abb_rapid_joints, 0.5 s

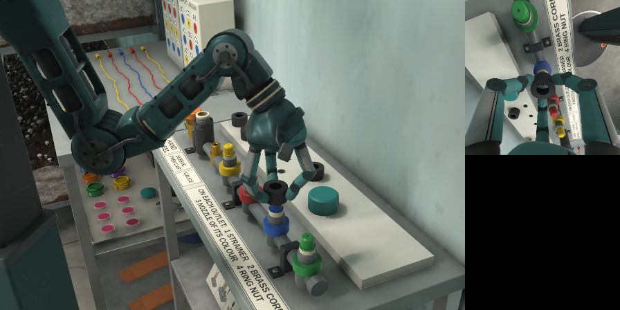R joints 74 11 121 -14 -93 -164, 160 -377 988, 0 0 -100, 11 99 0, 34, tips 0 -24 151, 22 13 151, -22 13 151. Torso joints 766. Base. Camera -560 -566 1468, 82 30 -48, 32 -95 -5
MoveAbsJ [74.1,10.9,120.5,-14.0,-93.4,-163.7], vmax, fine, tool0;
g_MoveTo 33.6;
Set_thumb [0.0,-24.3,151.2];
Set_index [22.1,12.8,151.0];
Set_middle [-22.0,12.7,151.3];
Set_torso [765.7];
Set_base [0.0,0.0,0.0];

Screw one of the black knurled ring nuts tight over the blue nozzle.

MoveAbsJ [73.8,8.5,116.8,-14.7,-87.7,-161.5], vmax, fine, tool0;
g_MoveTo 18.6;
Set_thumb [0.0,-1.6,140.3];
Set_index [-4.9,-2.2,135.0];
Set_middle [6.0,-3.3,134.3];
Set_base [-0.2,0.0,0.0];
